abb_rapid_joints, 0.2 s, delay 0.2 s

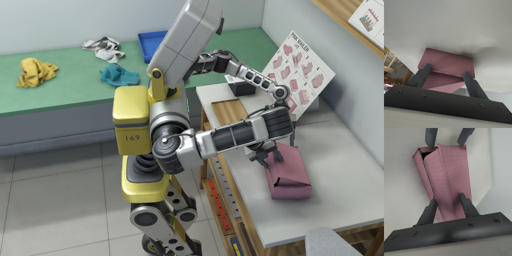R joints 108 1 -132 112 -127 65 41, 437 -13 98, 62 -4 -79, 78 -5 62, 54. L joints 71 38 -86 78 108 -61 -64, 503 107 74, -3 -56 -83, 100 -7 0, 79. Torso joints 428. Base. Camera 33 -965 1121, 7 75 -66, 100 -9 0
T_ROB_R: MoveAbsJ [108.2,0.7,-131.6,112.2,-126.7,64.9,40.9], vmax, fine, tool0;
T_ROB_R: g_MoveTo 54.4;
T_ROB_L: MoveAbsJ [71.2,38.2,-85.9,77.9,107.7,-61.5,-63.9], vmax, fine, tool0;
T_ROB_L: g_MoveTo 79.5;
Set_torso [427.6];
Set_base [0.0,0.0,0.0];

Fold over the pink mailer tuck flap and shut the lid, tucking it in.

T_ROB_R: MoveAbsJ [106.3,5.4,-129.0,106.0,-108.1,55.1,21.4], vmax, fine, tool0;
T_ROB_R: g_MoveTo 54.0;
T_ROB_L: MoveAbsJ [70.8,37.7,-86.5,77.5,106.9,-61.2,-63.8], vmax, fine, tool0;
T_ROB_L: g_MoveTo 79.8;
Set_base [0.0,-0.1,0.0];
